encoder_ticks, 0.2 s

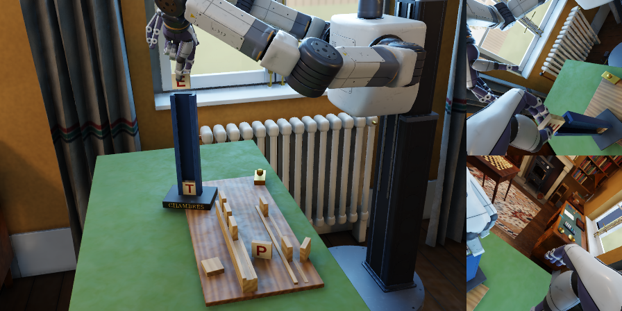R joints 114 11 -81 71 -104 92 -121, 624 6 409, 0 0 -100, 100 0 0, 96, tips 15 -12 123, 21 106 124, 4 106 125, -13 107 122, -28 104 102. L joints 97 29 -61 56 112 -101 -80, 630 172 357, 24 -9 -97, 37 93 1, 7, tips 16 -38 123, 24 -61 125, 6 -60 125, -10 -43 56, -22 -42 51. Torso joints 622. Camera 730 1266 607, -18 -90 -39, -98 21 -3
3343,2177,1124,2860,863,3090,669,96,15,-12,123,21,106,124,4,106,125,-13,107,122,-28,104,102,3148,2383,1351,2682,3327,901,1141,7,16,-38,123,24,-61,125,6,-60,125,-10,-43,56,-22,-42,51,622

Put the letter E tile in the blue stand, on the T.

3343,2177,1124,2861,862,3090,670,96,15,-12,123,21,106,124,4,106,125,-13,107,122,-28,104,102,3136,2391,1355,2711,3329,917,1161,0,17,-50,118,22,-54,123,6,-53,121,-10,-44,55,-22,-42,51,622
